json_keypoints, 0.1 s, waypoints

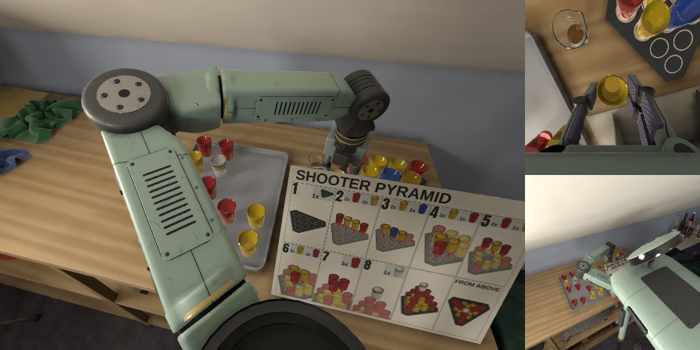R 684 -86 119, 16 -5 -99, -31 -95 0, 46. Base. Head 12 48. Camera 233 16 585, 66 14 -74, 21 -98 0
{"arm": {"points": [664.7, -79.3, 237.1, 694.0, -54.4, 118.8, 673.5, -116.9, 118.8]}, "base": [0.0, 0.0, 0.000], "head": [0.210, 0.836]}

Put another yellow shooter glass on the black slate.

{"arm": {"points": [673.2, -155.5, 229.2, 701.9, -135.1, 110.8, 683.2, -190.3, 111.1]}, "base": [0.4, -0.3, 0.000], "head": [0.198, 0.825]}
